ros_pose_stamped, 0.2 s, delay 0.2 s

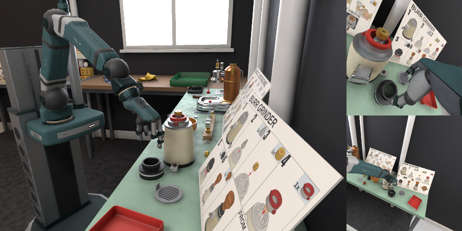R 646 6 916, 0 0 -100, 100 -1 0, 45, tips 15 5 125, 15 88 125, 6 44 74. Base. Camera 1123 -459 1225, -60 73 -33, 78 63 -2
pose: {position: {x: 0.6456, y: 0.0061, z: 0.9162}, orientation: {x: -0.712, y: -0.702, z: 0.002, w: 0.001}}
gripper: {position: 0.0455}
thumb: {thumb_x: 0.0150, thumb_y: 0.0055, thumb_z: 0.1246}
index: {index_x: 0.0148, index_y: 0.0879, index_z: 0.1254}
middle: {middle_x: 0.0061, middle_y: 0.0439, middle_z: 0.0744}
base: {forward: 0.0000, left: 0.0000, turn_left: 0.000}

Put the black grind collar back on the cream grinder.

pose: {position: {x: 0.6450, y: 0.0052, z: 0.8971}, orientation: {x: -0.712, y: -0.702, z: 0.001, w: 0.001}}
thumb: {thumb_x: 0.0149, thumb_y: 0.0055, thumb_z: 0.1246}
index: {index_x: 0.0148, index_y: 0.0886, index_z: 0.1253}
middle: {middle_x: 0.0061, middle_y: 0.0439, middle_z: 0.0746}
base: {forward: -0.0001, left: 0.0000, turn_left: 0.000}
